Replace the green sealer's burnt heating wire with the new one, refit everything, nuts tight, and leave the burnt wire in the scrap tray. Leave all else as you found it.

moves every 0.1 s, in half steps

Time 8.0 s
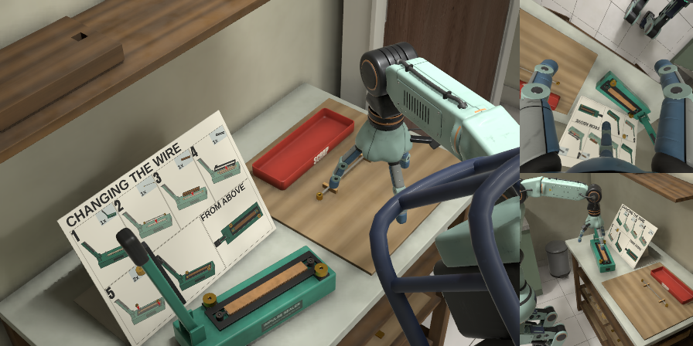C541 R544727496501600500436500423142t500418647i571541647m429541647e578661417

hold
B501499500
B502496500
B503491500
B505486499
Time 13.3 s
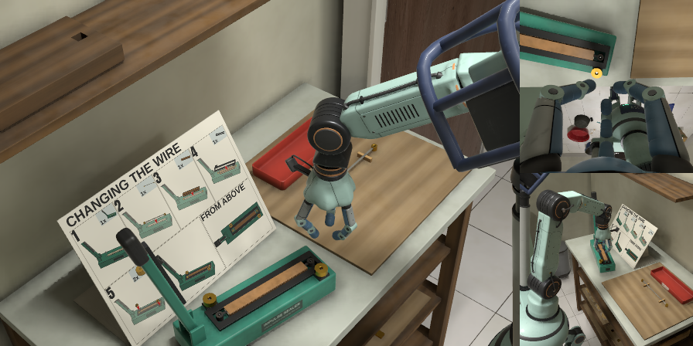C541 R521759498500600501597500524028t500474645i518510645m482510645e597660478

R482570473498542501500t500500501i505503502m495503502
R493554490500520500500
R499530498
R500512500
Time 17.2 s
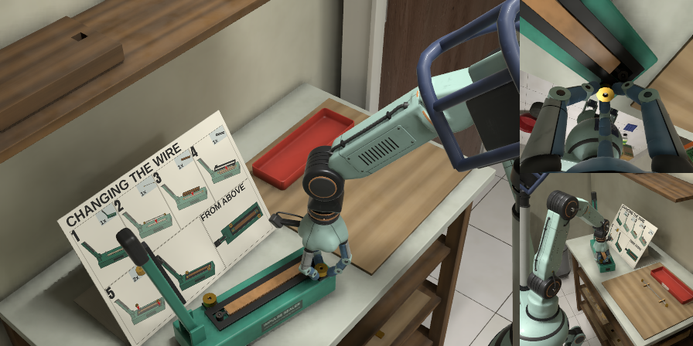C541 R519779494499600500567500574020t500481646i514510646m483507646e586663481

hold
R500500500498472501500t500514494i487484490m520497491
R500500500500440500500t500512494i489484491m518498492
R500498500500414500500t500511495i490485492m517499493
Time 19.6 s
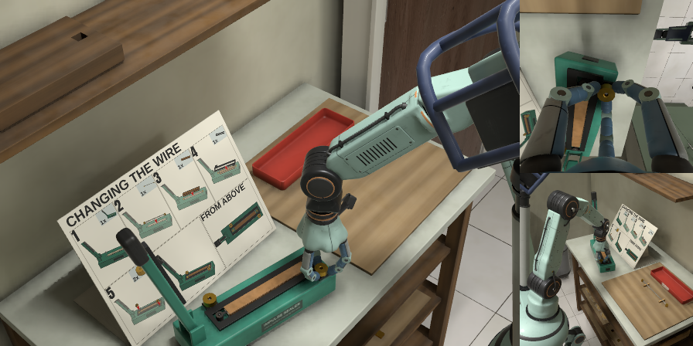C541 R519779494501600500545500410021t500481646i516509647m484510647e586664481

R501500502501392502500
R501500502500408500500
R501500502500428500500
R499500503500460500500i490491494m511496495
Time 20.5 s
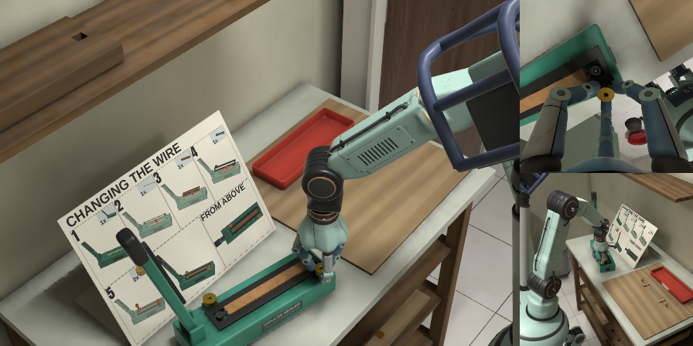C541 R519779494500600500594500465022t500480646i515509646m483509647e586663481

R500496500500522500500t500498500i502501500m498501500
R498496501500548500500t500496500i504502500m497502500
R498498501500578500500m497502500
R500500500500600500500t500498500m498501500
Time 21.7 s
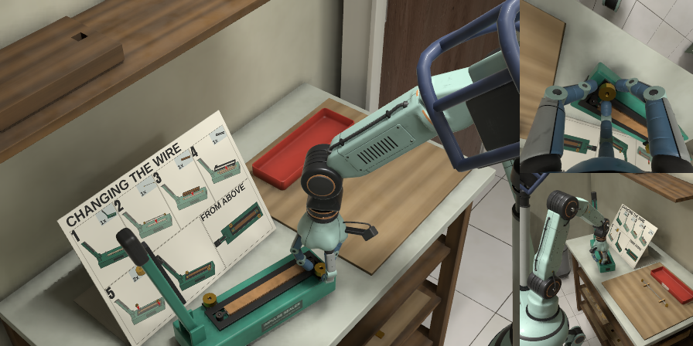C541 R519778494500600500423500436032t500476647i521512646m478512646e587663481

R500500500499610498500
R500500500499610498500
R500500500500610500500
R500500500500610500500
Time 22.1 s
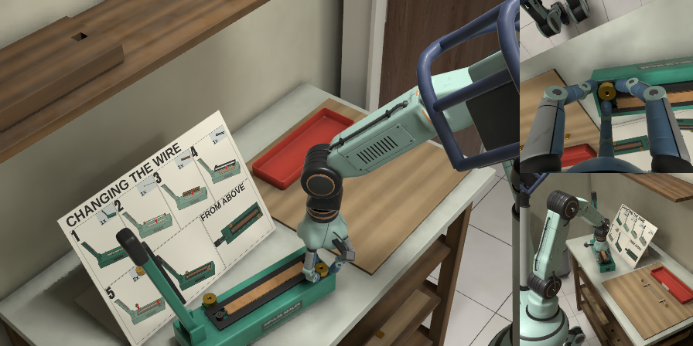C541 R519778494500600500401501513033t500476647i521512646m478512646e586663481

R500500500498610501500
R500500500498612501500
R500500500500610500500
R500500500499608498500
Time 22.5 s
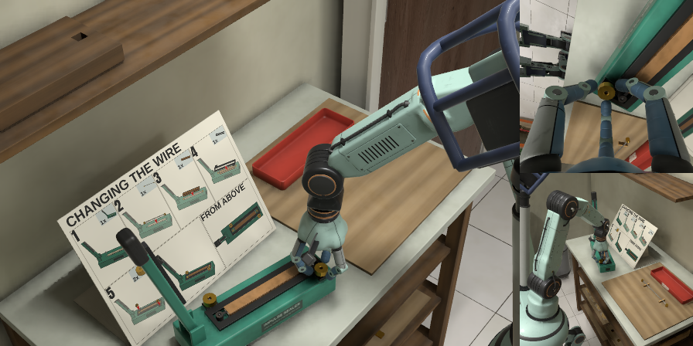C541 R519778494500600500443500582033t500476647i521512646m478512646e587663481

R500500500497610499500
R500500500500610500500
R502500499500610500500
R502500499500606500500
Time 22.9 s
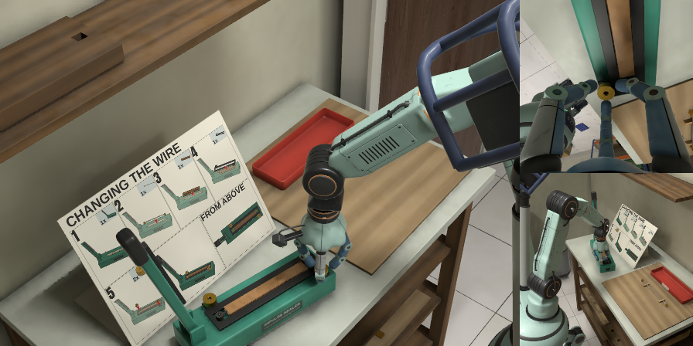C541 R519778494499600500512500599033t500476647i521512646m478512646e587663480

R500500500500586500500
R500500500500562500500
R500500500500532500500
R500500500500512500500
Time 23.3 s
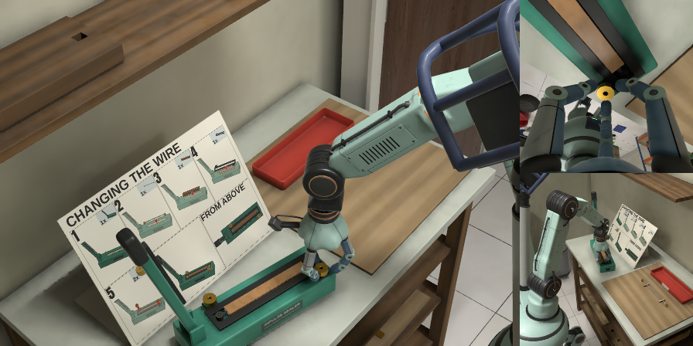C541 R519778494499600500557500582033t500476647i521512646m478512646e587663480

hold
hold
R500502500500498500500t500505500i496498500m504498500
R500504500
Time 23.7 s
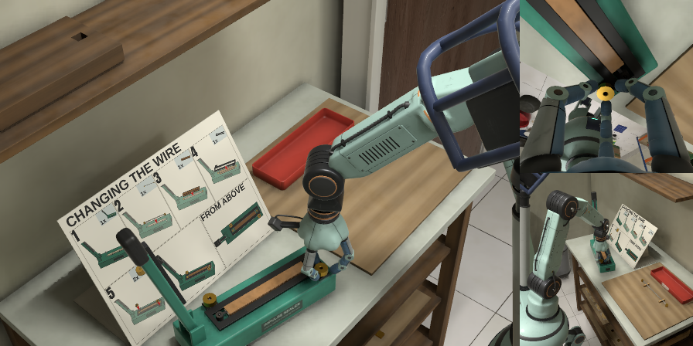C541 R519778494499600500558500582029t500478647i520511647m480511646e587663480

Rt500505500i496498500
R500502500500496500500t500499500i496498500m504498500
R501502502500476500500i496498500
R501502502500452500500t500502499i499499499m501500500
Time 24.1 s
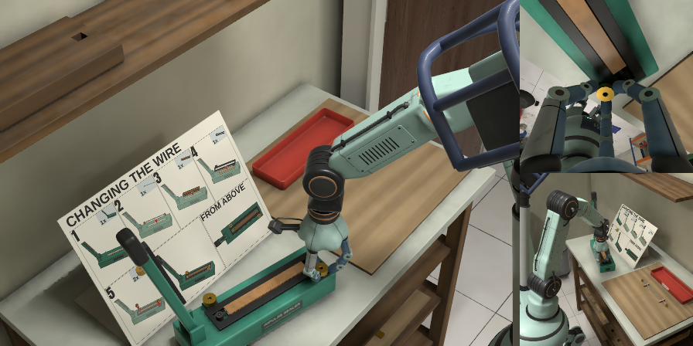C541 R519779494499600500547500588024t500478647i516510647m483510647e587663481

R500500500500424500500t500509497i494496497m505497497
R500500500500402500500t500514495i488493493m511494494
R500500500500392500500t500515494i485490491m515491492
R500498500501390502500m514492492
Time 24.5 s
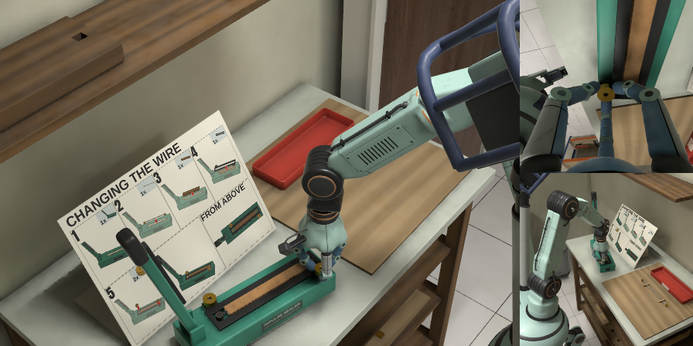C541 R519779494499600499476501597021t500481647i515510646m484509646e586663481

R501498502501390502500
R501498502500390500500
R501498502502388499500i486489492
R501498502503390501500
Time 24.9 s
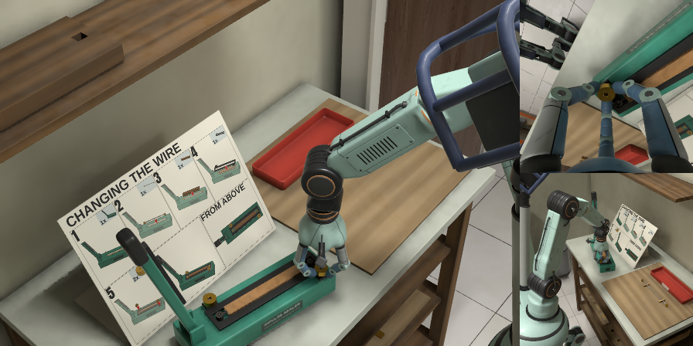C541 R519779494500600499412500547021t500481646i516509646m485509645e586664481

R501498502500390500500
R501498502500390500500
R501498502501390502500
R501498502503392501500
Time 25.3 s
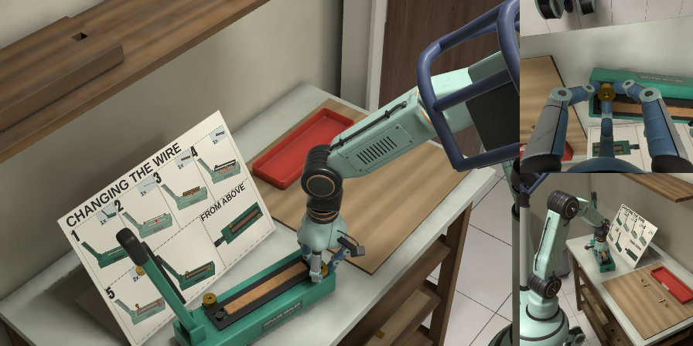C541 R519779494500600499405500467021t500482646i516510646m485510645e586664481

R501498502502390499500i485489491m512490493
R501498502500390500500
R501498502501388502500
R501498502501390502500
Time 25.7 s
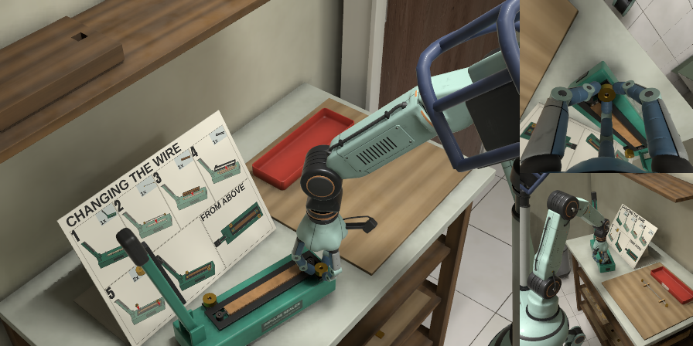C541 R519779494501600500460500408021t500482646i515510646m484510646e586664481

R501498502503390501500
R501498502503390501500t500512494i486487491m514491492
R501498502500392500500
R501498502500390500500
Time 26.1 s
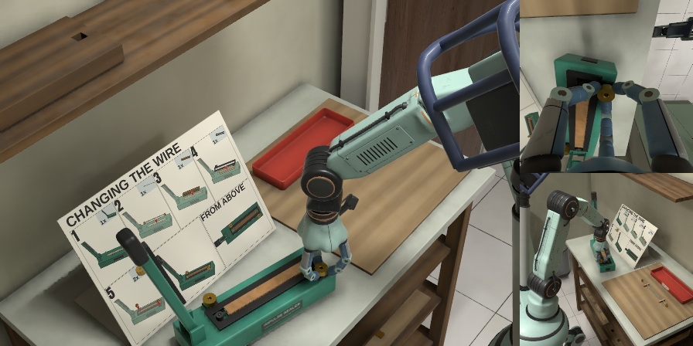C541 R519779494501600500540500409021t500482646i515510646m483509646e586664481

R501498502503388501500
R500498500503392501500
R500498500500414500500
R499498503500440500500
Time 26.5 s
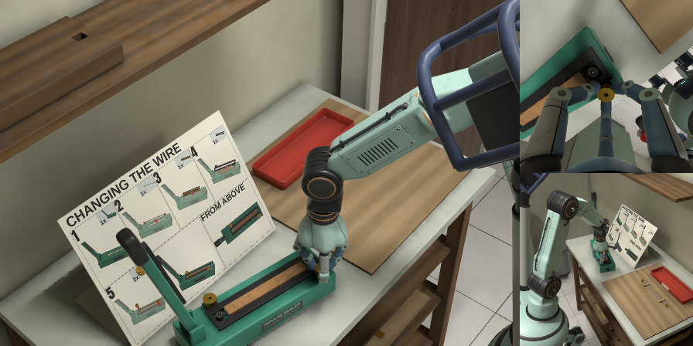C541 R519779494500600501588500453021t500481646i515509646m484509646e586663480

R499498503500468500500i488488492m515492492
hold
R500500500500498500500
hold
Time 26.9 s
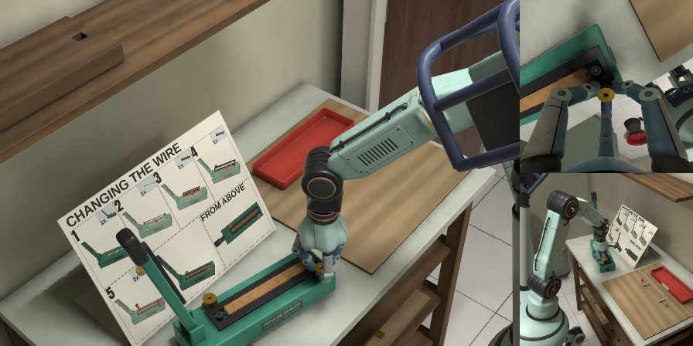C541 R519779494500600501594500466021t500481646i515509646m484509646e586663480

R501498502t500510496i490491494m511493494
Rt500503498i497497498m504498498
R501496502500504500500t500499500i501501500m499501500
R498496501500524500500t500497500i503502500m497502500
R498498501500548500500t500497500i503502500m497502500
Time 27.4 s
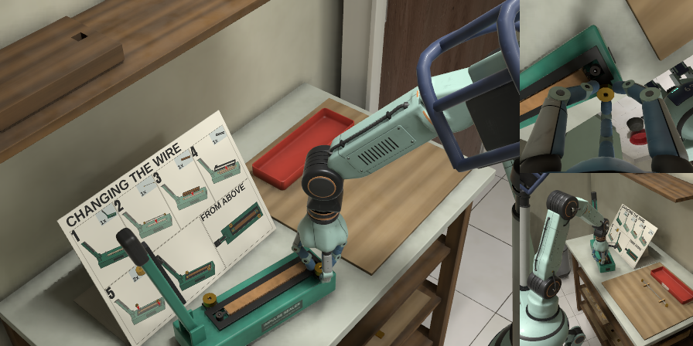C541 R519778494500600501593500463024t500479647i516510646m482510646e587663480

R500500500500576500500
R500500500500598500500
R500500500500608500500t500499500i502501500
R500500500498610501500t500499500i502501500
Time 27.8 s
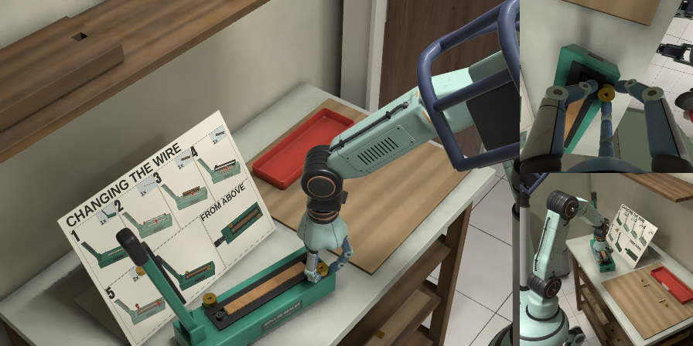C541 R519778494501600501554500416030t500477647i519512646m480512646e586663480

R500500500498608501500
R500500500499610498500m499500500
R500500500499608498500i501500500
R500500500500610500500
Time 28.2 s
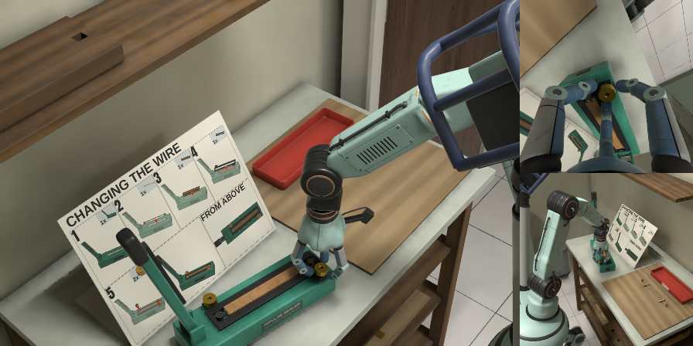C541 R519778494501600500475500403032t500476647i520512646m479512646e586663481

R500500500500612500500
R500500500497612499500
R500500500497610499500
R500500500500610500500
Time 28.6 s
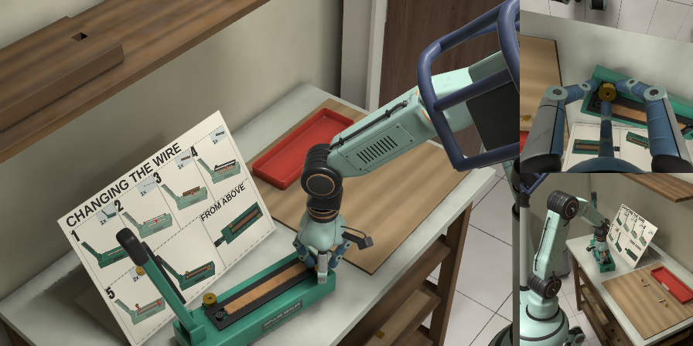C541 R519778494501600499407500463032t500476647i521512646m479512646e586663481

R500500500500610500500
R500500500500610500500
R500500500499610498500
R500500500497610499500
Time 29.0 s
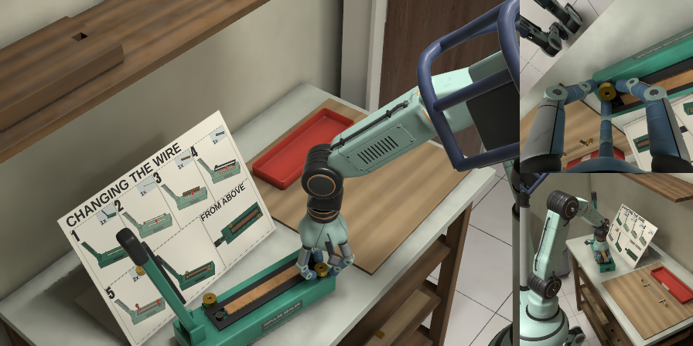C541 R519778494500600499410501544032t500476647i521512646m479512646e587663481

R500500500498608501500
R500500500500610500500
R500500500500610500500
R500500500500612500500
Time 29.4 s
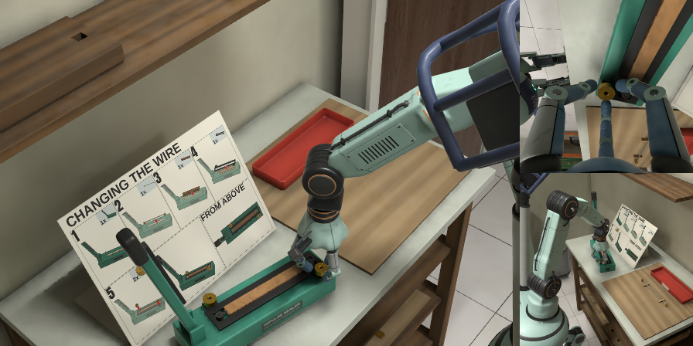C541 R519778494499600500471500596032t500476647i521512646m479512646e587663481

R500500500500610500500
R500500500500606500500
R500500500498588501500
R502500499498564501500
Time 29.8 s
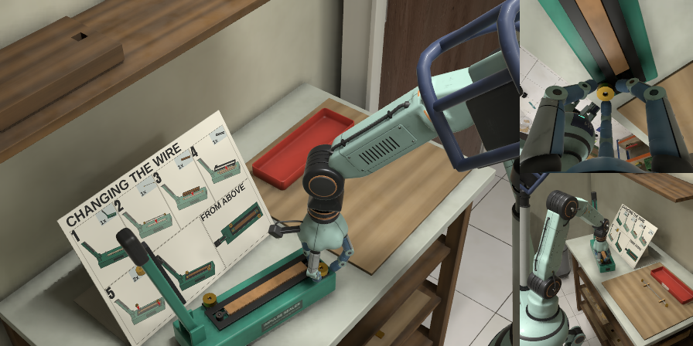C541 R519778494499600500545500590032t500476647i521512646m479512646e587663480

R500500500500534500500
hold
R500500500
hold
Rt500505500i496498500m504498500
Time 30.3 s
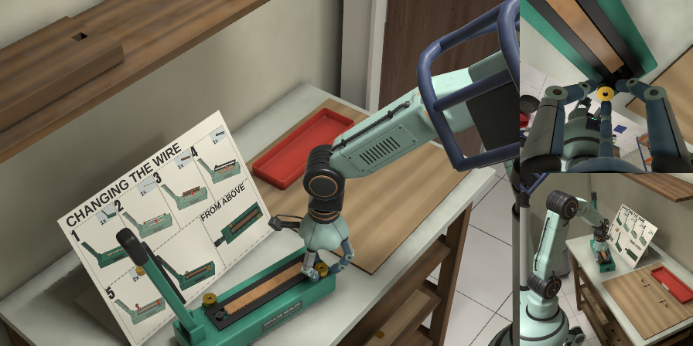C541 R519778494499600501557500582032t500476647i521512646m479512646e587663480

hold
R500502500t500505500i496498500
Rt500500499i496498500m504498500
R500502500500496500500i496498500
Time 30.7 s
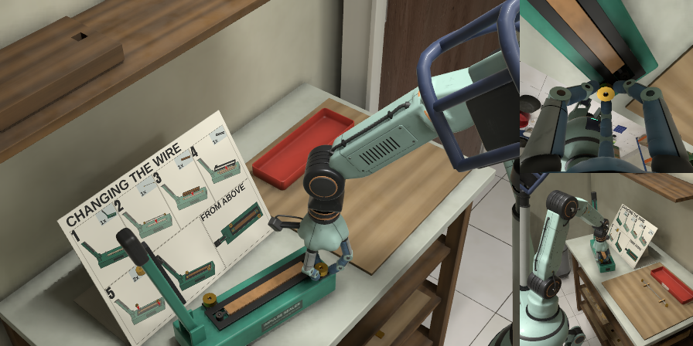C541 R519778494499600500557500582025t500479647i517510647m482510646e587663480

R500502500500476500500t500504499i498498499m502499499
R500502500500454500500t500510497i493495496m507496496
R500500500500426500500t500514494i487491492m513492492
R500500500500402500500t500514494i485490491m515492492
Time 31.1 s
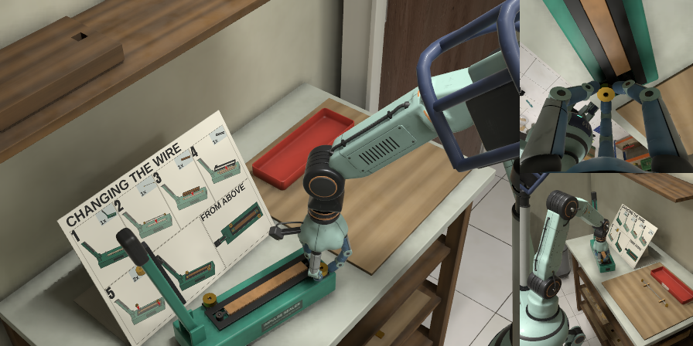C541 R519779494499600500527500596021t500481646i516510646m484509646e587663481

R501500502502392499500
R501498502502390499500i486490492
R501498502500388500500
R501500502500390500500
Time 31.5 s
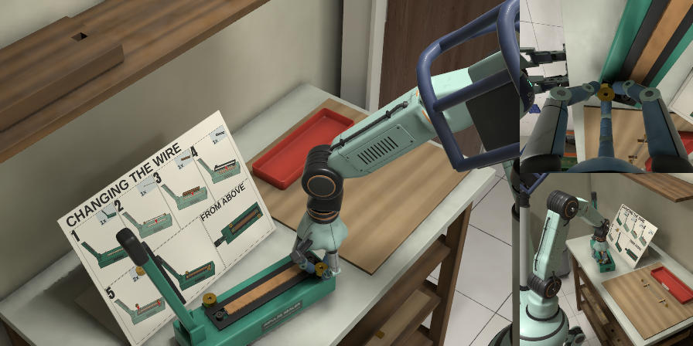C541 R519779494500600499447500585021t500481646i515510646m484509645e587663481

R501500502501390502500
R501498502501390502500
R501498502502392499500
R501500502502390499500
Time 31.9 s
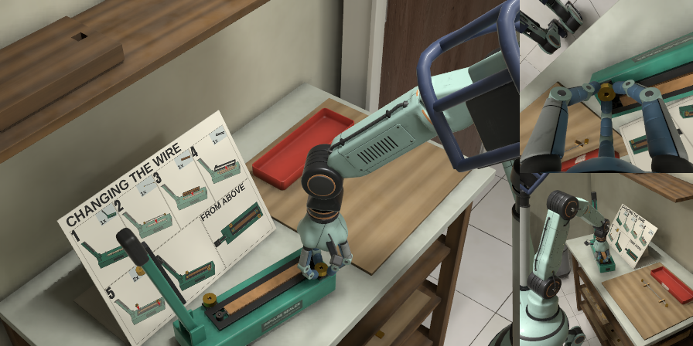C541 R519779494500600499402500519021t500482646i516510646m485509646e586663481

R501500502500388500500
R501498502501388502500
R501500502501390502500i485489491
R501500502502390499500
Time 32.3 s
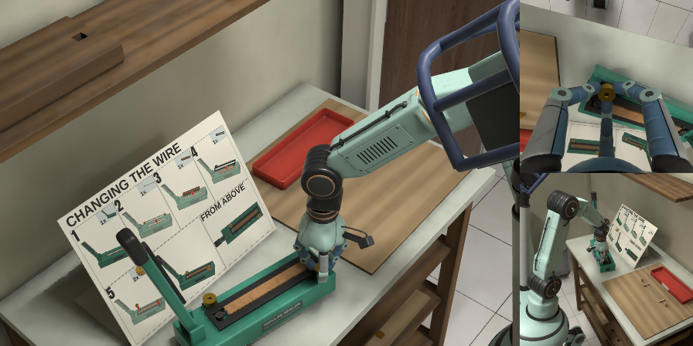C541 R519779494500600499420500440021t500482646i515510646m484510646e586664481

R501498502502390499500
R500500500501390502500
R500500500501392502500
R501498502501388502500
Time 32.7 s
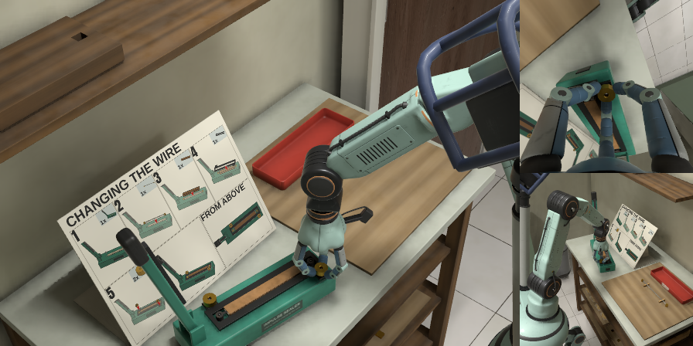C541 R519778494501600500490500400021t500482646i515511646m484510646e586664481

R501500502502390499500t500511495i487488491m515491491
R500500500502390499500
R500498500500392500500
R501498502501396502500
